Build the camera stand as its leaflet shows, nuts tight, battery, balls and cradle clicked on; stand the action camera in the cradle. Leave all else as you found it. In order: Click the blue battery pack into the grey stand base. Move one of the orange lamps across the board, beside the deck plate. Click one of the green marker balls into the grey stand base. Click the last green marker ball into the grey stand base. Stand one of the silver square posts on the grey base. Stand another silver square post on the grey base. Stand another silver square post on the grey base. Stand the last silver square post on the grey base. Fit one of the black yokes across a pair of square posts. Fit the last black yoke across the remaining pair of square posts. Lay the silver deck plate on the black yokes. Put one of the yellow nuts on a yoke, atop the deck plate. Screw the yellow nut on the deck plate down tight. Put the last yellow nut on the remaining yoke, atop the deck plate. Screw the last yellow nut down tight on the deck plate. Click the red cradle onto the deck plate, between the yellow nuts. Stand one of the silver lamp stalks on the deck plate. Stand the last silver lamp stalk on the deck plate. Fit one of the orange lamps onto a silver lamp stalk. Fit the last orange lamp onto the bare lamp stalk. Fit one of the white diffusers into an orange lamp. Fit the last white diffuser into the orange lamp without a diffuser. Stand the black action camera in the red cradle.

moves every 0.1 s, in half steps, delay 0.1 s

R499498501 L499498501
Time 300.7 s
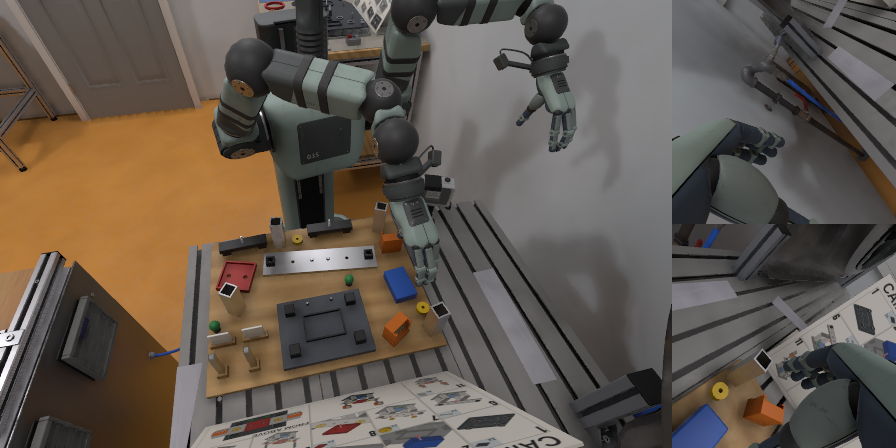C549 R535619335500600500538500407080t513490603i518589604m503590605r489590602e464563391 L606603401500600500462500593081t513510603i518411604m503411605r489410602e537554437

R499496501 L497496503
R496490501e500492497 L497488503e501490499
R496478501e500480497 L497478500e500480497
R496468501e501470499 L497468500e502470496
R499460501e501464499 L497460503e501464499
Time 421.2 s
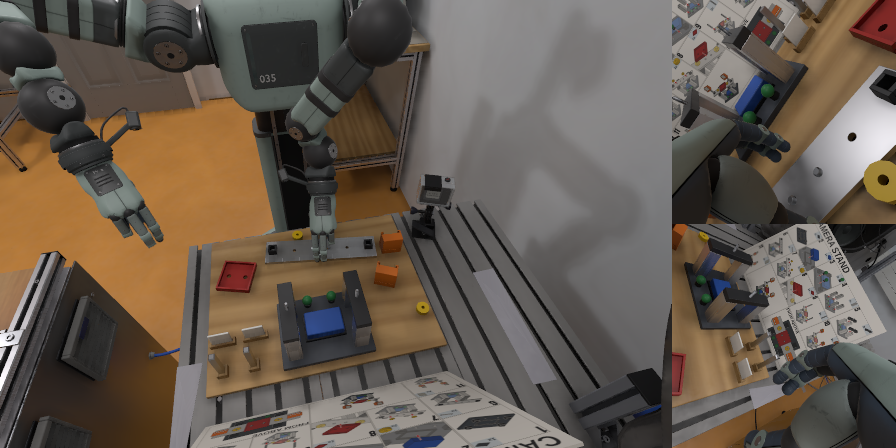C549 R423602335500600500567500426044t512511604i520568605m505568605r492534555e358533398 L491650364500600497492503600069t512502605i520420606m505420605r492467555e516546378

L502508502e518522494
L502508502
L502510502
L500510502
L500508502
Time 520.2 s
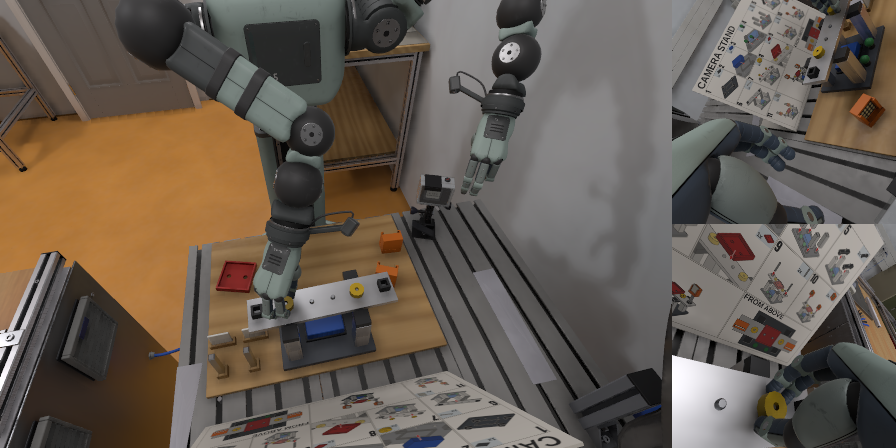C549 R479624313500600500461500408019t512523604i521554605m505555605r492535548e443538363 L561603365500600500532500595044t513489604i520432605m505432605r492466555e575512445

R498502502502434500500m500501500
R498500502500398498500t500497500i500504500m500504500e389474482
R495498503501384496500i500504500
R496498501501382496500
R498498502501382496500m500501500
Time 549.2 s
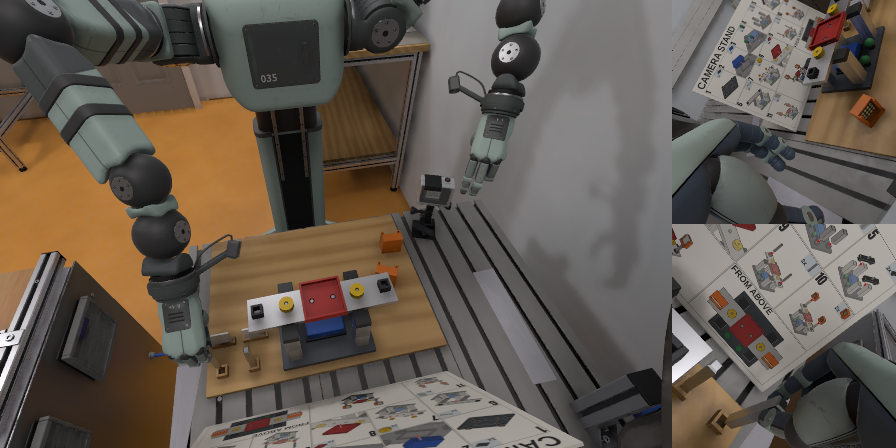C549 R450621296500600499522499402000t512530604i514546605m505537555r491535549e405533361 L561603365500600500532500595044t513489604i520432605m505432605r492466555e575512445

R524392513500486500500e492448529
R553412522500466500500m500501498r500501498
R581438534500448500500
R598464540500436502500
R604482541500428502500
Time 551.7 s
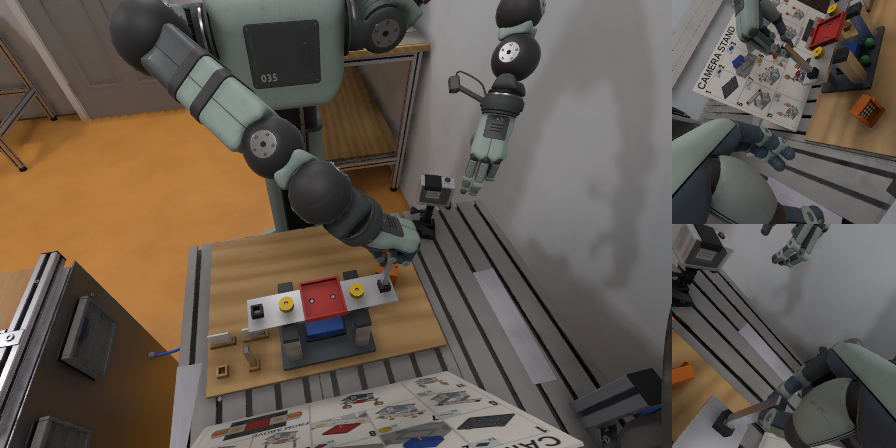C549 R521607323504600501599496516000t512530604i514546605m506538553r491536547e442540361 L561603365500600500532500595044t513489604i520432605m505432605r492466555e575512445

R498508502t504518493
R498508502
R498508502
R497508503
R497506503
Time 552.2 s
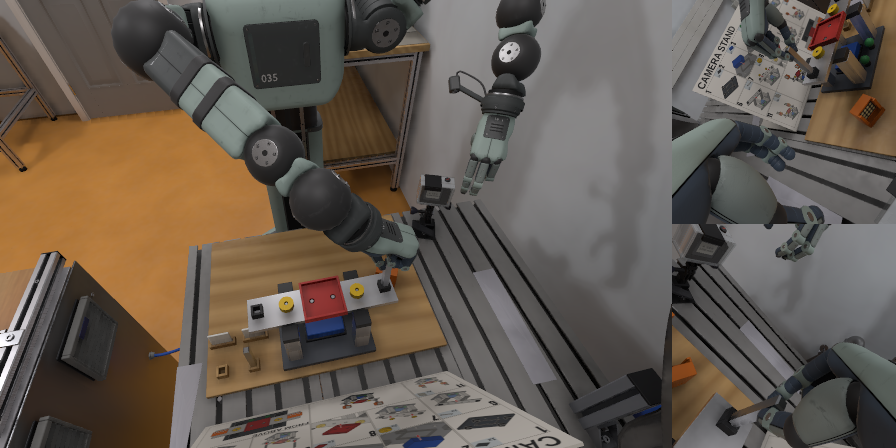C549 R521610322504600501599496516000t513530604i514546605m506538553r491536547e442542361 L561603365500600500532500595044t513489604i520432605m505432605r492466555e575512445

hold
R498500502
hold
hold
Rt502509497i502490496
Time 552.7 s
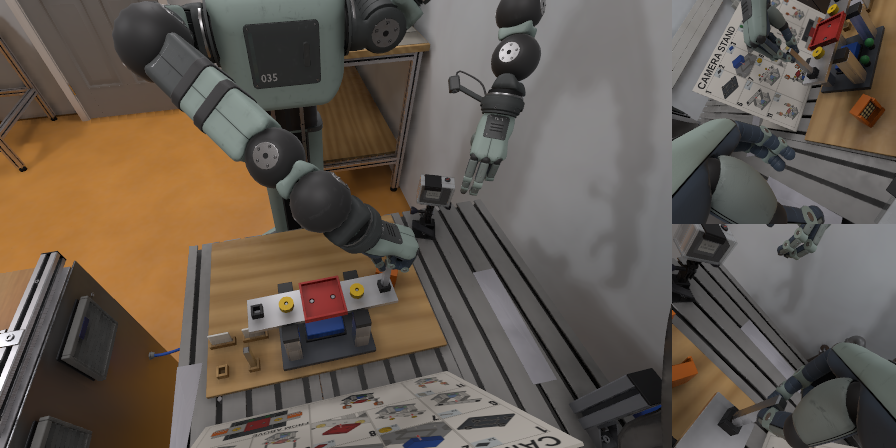C549 R521610322504600501599496516000t513530604i514546605m506538553r491536547e442542361 L561603365500600500532500595044t513489604i520432605m505432605r492466555e575512445

Rt499500500i500499500
Rt500499500i500501500
hold
Rt501500500i500501500
Rt501499500
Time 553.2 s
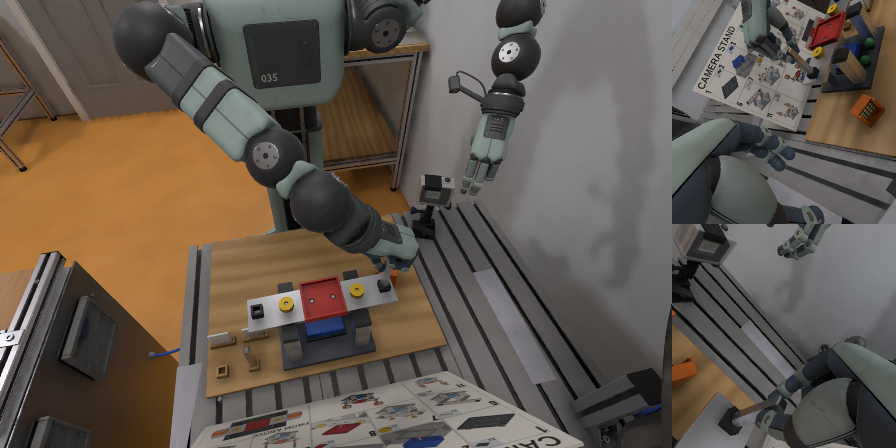C549 R521610322504600501599496516003t513527604i514548606m506538553r491536547e442542361 L561603365500600500532500595044t513489604i520432605m505432605r492466555e575512445

Rt500499500i499501500
hold
R496486501t500498500i500502500
R494464501t500496500i500506500m500500502r500499503
R473446492502512500500t499497500m500499505r500498505
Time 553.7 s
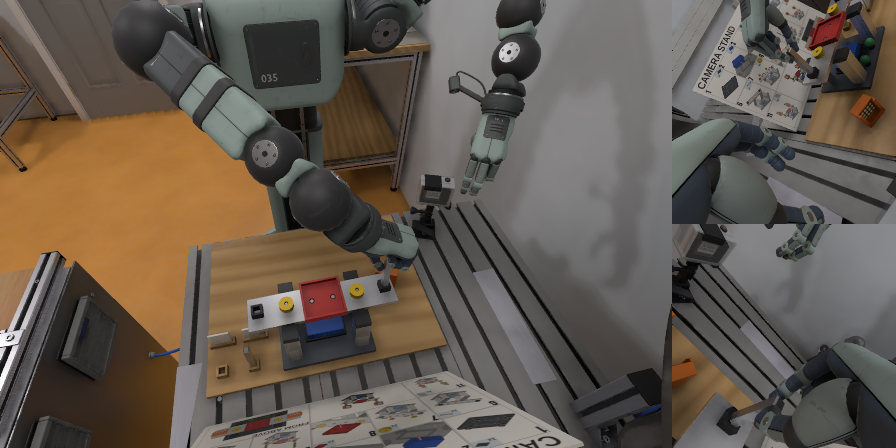C549 R520607322504600501599496516006t513525604i513551606m506538553r491536547e442540361 L561603365500600500532500595044t513489604i520432605m505432605r492466555e575512445

R441440479506532501500i499505500m500499504r500498506
R415452467508552500500m500499506r500499505e420456499
R404472463510564500500t500498500i500503499m500501503e414466500
R404488461512570501500m500501503r500500502e422478501
R412494463513572499500t500498500i500502500m500500502e431482506
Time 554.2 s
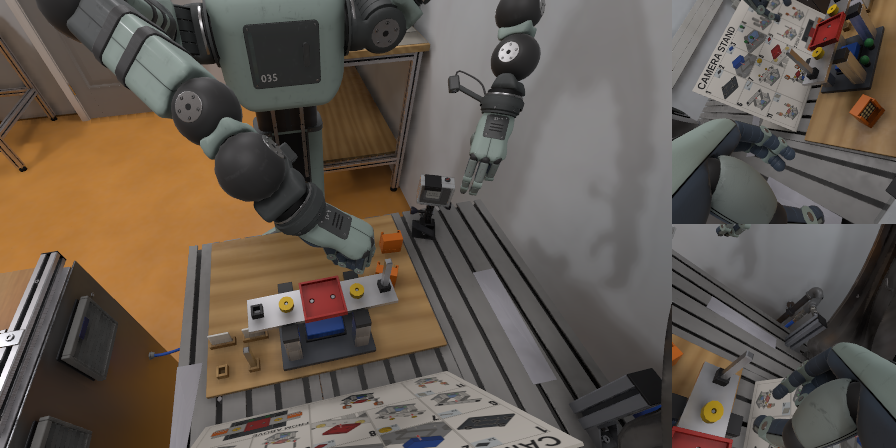C549 R499597313506600507594497467012t513522604i513557605m506538560r491534554e421529362 L561603365500600500532500595044t513489604i520432605m505432605r492466555e575512445

R415498465511570496500r500500501
R413500467511570496500
R409504466510572494500m500500501
R408508464508572491500
R409528466508566491500
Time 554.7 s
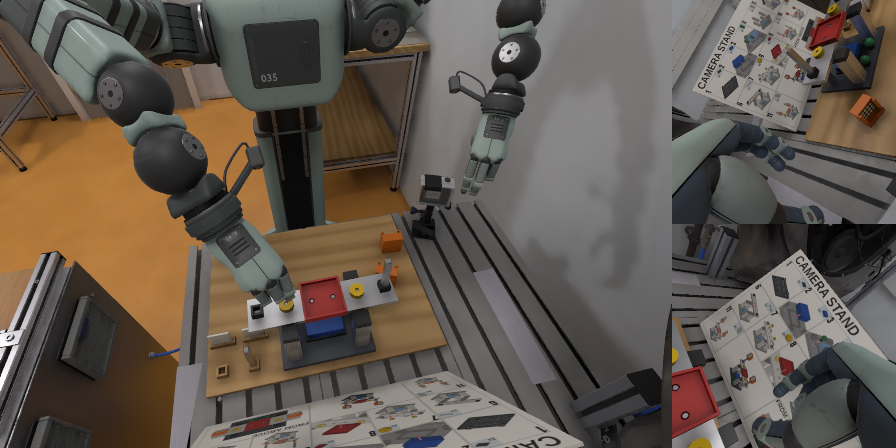C549 R476598303518598509552499415013t513521604i513558605m506537562r491534555e405526365 L561603365500600500532500595044t513489604i520432605m505432605r492466555e575512445

R417554470506560491500
R438576476503544495500
R468588489500520498500
R490580498500506500500
R500556502e504540482
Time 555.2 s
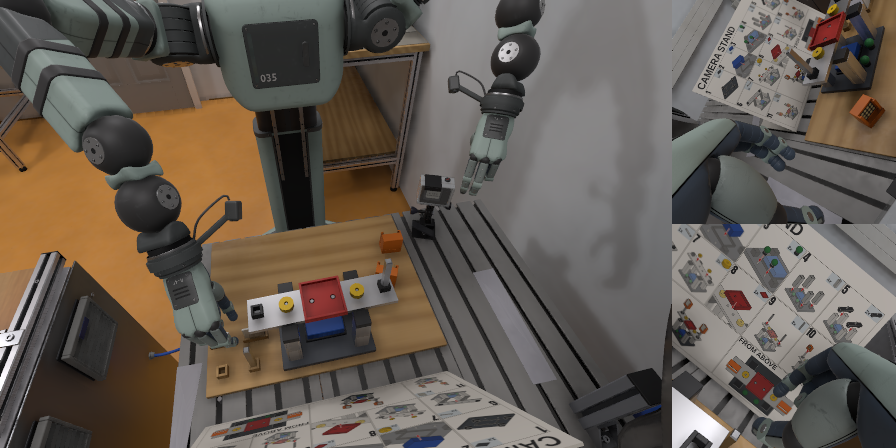C549 R463618298525597506522500402013t513521604i513558605m506537562r491534555e400536361 L561603365500600500532500595044t513489604i520432605m505432605r492466555e575512445

R499530504e500526490
hold
hold
R500498502
hold
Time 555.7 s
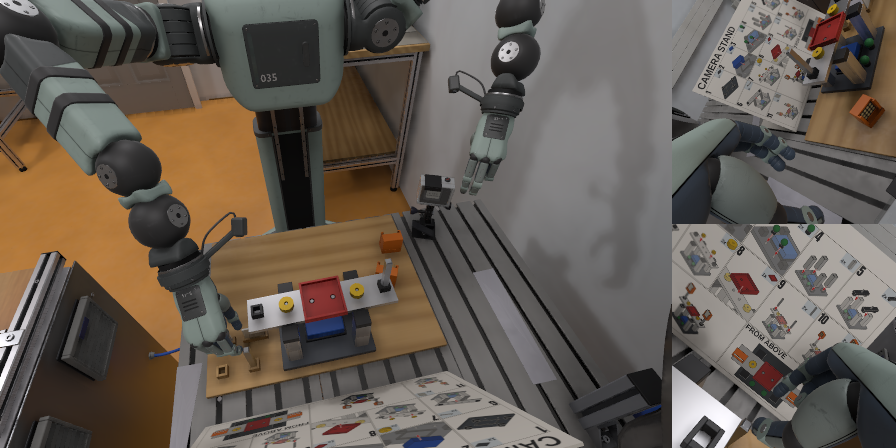C549 R463622298525597505522500402013t513521604i513558605m506537562r491534555e400539360 L561603365500600500532500595044t513489604i520432605m505432605r492466555e575512445

hold
R500510502
R499524504
R499538504498502500500
R498548502
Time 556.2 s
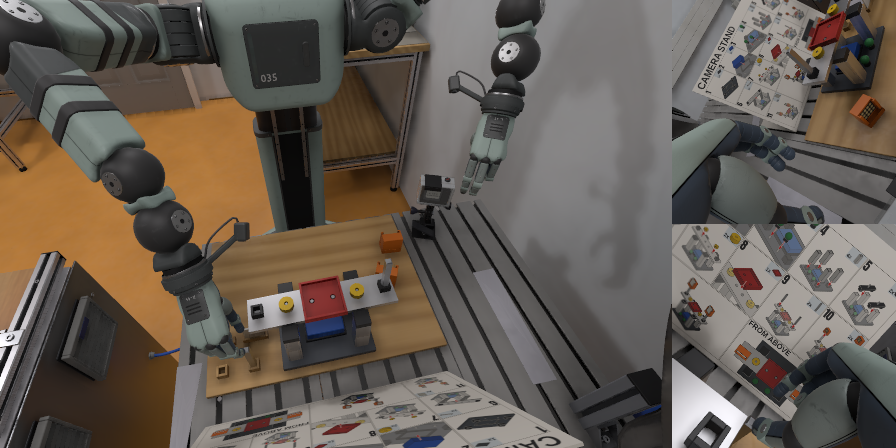C549 R463627298525597505521500402013t513521604i513558605m506537562r491534555e400541359 L561603365500600500532500595044t513489604i520432605m505432605r492466555e575512445

R498548502
R498546502500502500500t500501500i500498500
R500534502t500504500i500495500
R500522502i500495500
R500510502t500504500i500494500
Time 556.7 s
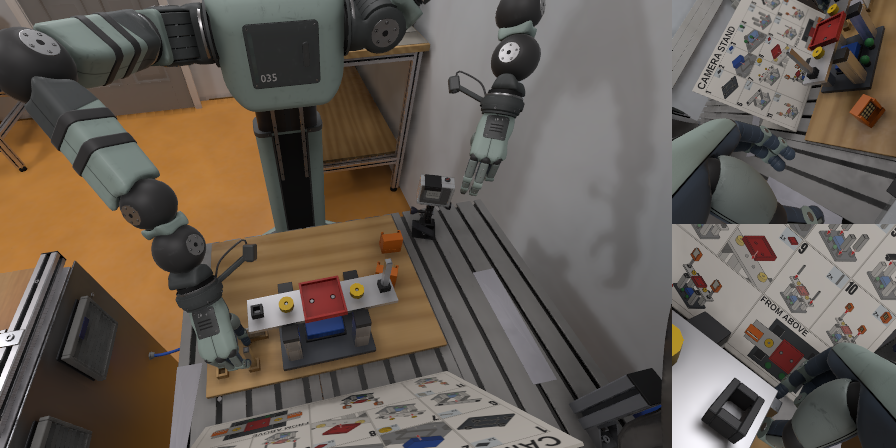C549 R463637298525597505520499402009t513524604i513554606m506537562r491534555e403548357 L561603365500600500532500595044t513489604i520432605m505432605r492466555e575512445

Rt500503500i501494500
Rt500503500i501494500
Rt500503500i501494500
Rt500503500i501494500
Rt499500500i500497499
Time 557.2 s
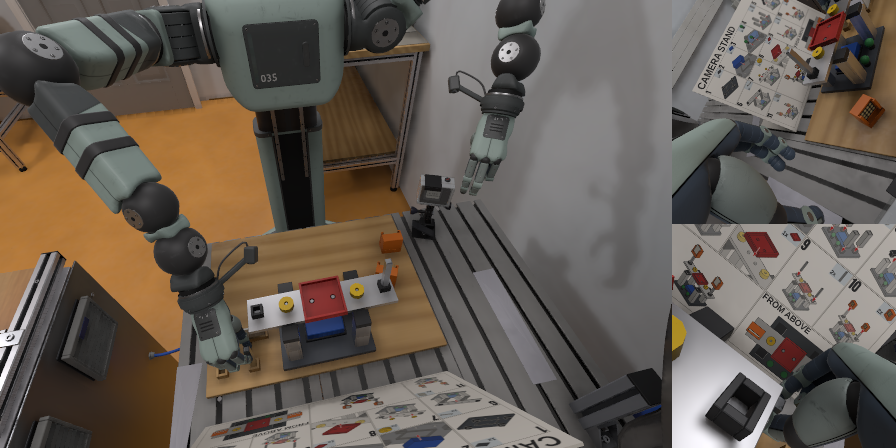C549 R463638298525597504520499402002t513527604i514547606m506537562r491534555e403548357 L561603365500600500532500595044t513489604i520432605m505432605r492466555e575512445

Rt500507498i501491496m500499499r500500499
Rt502515494i503484492m500500497r500500497
Rt503521492i504482491
Ri502483491m500500497
Ri500481491m500500497r500500498
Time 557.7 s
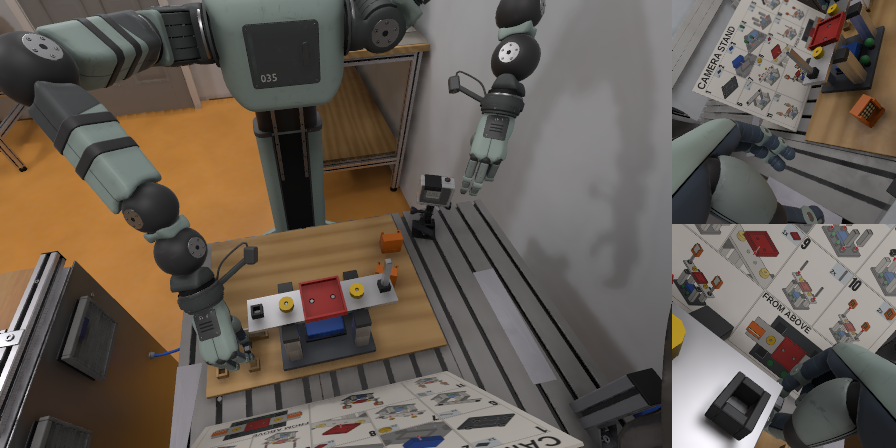C549 R463638298525597504520499402000t513529604i514545605m506537559r491534552e403548357 L561603365500600500532500595044t513489604i520432605m505432605r492466555e575512445

Rr500500498
R498496502m500500497r500500498
R498484502
R498468502m500500498r500501498
R497444503m500500498
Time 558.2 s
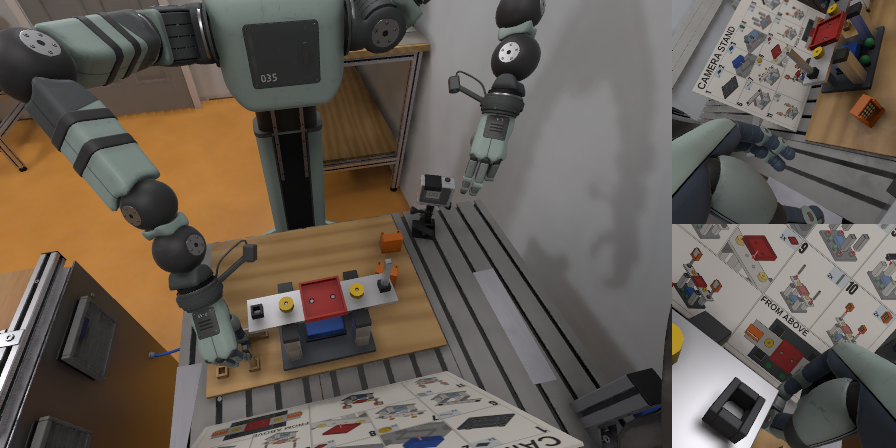C549 R463635298525597504520499402000t512529604i514545605m506537555r491534550e402546357 L561603365500600500532500595044t513489604i520432605m505432605r492466555e575512445

R497424503
R499410504m500501498r500501498
R501404504500498500500
R503404513e487454524
R506412528500496500500
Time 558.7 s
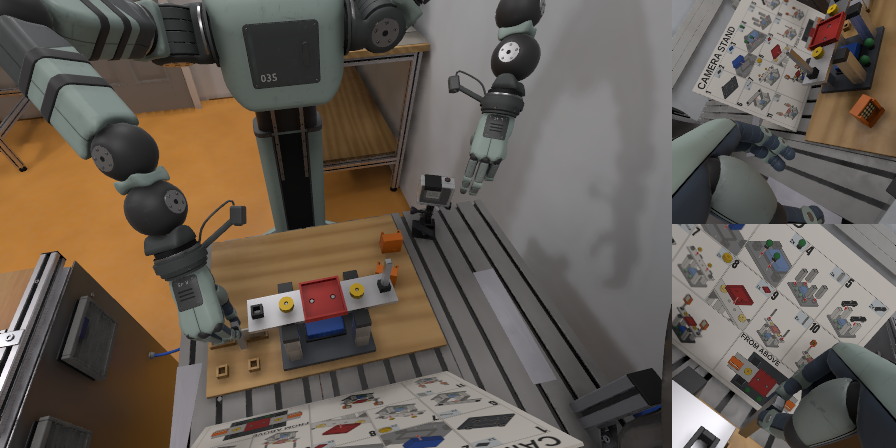C549 R464609300525597504521499402000t512529604i514545605m506538553r491535547e398533363 L561603365500600500532500595044t513489604i520432605m505432605r492466555e575512445

R513438546
R518470557
R515496544
R509510524
R504510509
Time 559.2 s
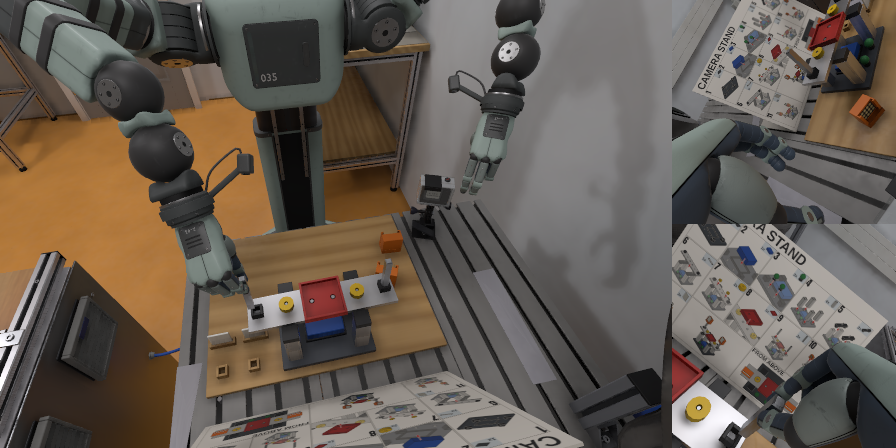C549 R467604310525597505522499402000t512529604i514545605m506538553r491535547e397526367 L561603365500600500532500595044t513489604i520432605m505432605r492466555e575512445

R499504504500498498500
hold
hold
R498500502
R498504500502506500500
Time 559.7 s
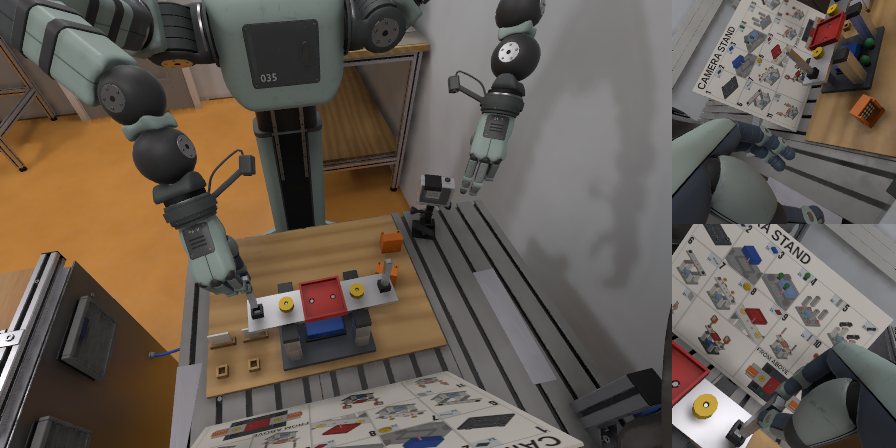C549 R467605310526596505523499403000t512529604i514545605m506538553r491535547e397527367 L561603365500600500532500595044t513489604i520432605m505432605r492466555e575512445

R498508500502510498500
R500510500500512498500
R500510500500508498500
R500508502
R498506502t504519493i503482492r500501500
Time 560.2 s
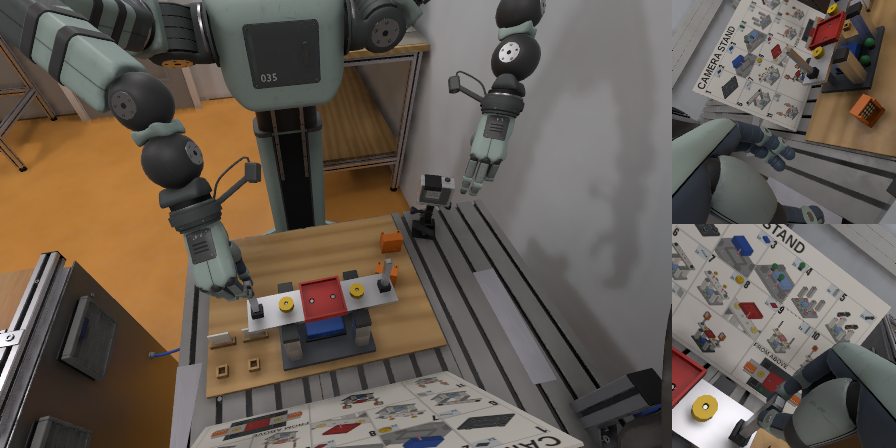C549 R468607310527596504516500401000t512529604i514545605m506538553r491535547e398528366 L561603365500600500532500595044t513489604i520432605m505432605r492466555e575512445

R498508502
R498508502
R498508502i503481491
R497508503
R497508503
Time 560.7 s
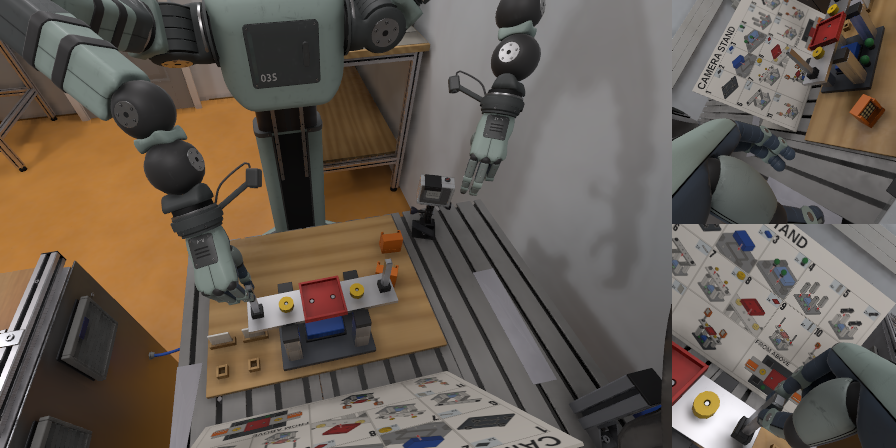C549 R467610310527596504516500401000t513529604i513546606m506538553r491536547e398529365 L561603365500600500532500595044t513489604i520432605m505432605r492466555e575512445

hold
hold
R498500502
hold
Rt503514495i503485494
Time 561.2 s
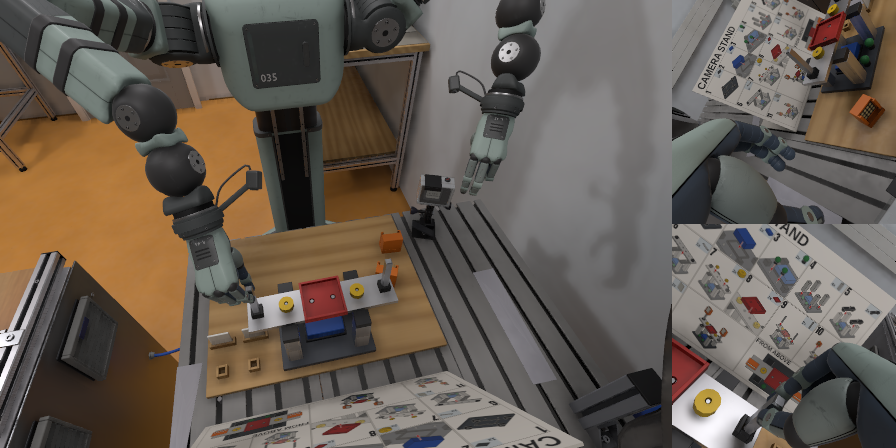C549 R467611310527596504516500401000t513529604i513546606m506538553r491536547e398529365 L561603365500600500532500595044t513489604i520432605m505432605r492466555e575512445

Rt501505499i501495499
Rt500499500i499500500
Ri498500500
Ri499501499
Rt500499499
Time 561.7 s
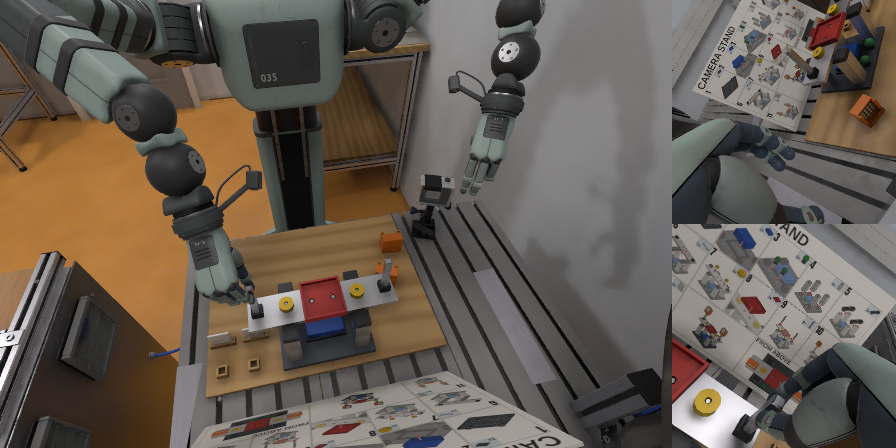C549 R467611310527596504516500401003t513527604i513548606m506538553r491536547e399529365 L561603365500600500532500595044t513489604i520432605m505432605r492466555e575512445

Rt500498500i500502499
Rt500498500i500502500
R500494502t500498500i499503500
R503474505500498500500t500495500i499507500m500500502r500499503
R514452511500494502500t500497500m500499505r500498505
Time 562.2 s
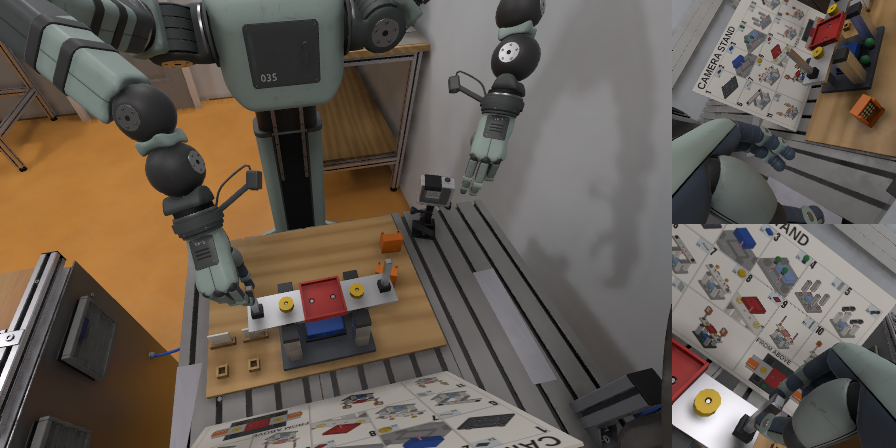C549 R468609310527596505516500401008t513524604i513551605m506538553r491536548e399528365 L561603365500600500532500595044t513489604i520432605m505432605r492466555e575512445

R549448529497478505500m500499504r500498506
R586458549496460509500m500499506
R604474559496446511500t500497501i500504500m499501503r500499503
R611488563493436513500t500493501i500507500m499501503r500500502e569496492
R611498563491430514500t500490500i500510500m500500502
